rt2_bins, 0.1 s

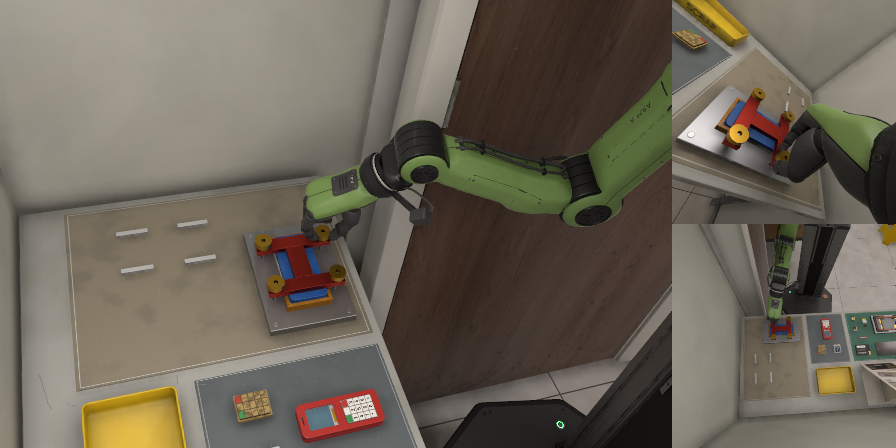R 526 -228 879, 5 -17 -98, 100 1 4, 6, tips 15 31 124, 16 61 125, 6 43 67, -10 40 59. Base. Camera 671 476 1706, -15 -65 -74, -99 10 11

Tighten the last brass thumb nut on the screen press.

0 128 125 128 143 126 105 255 128 128 128 128 128 128 128 128 128 128 128 128 128 128 128
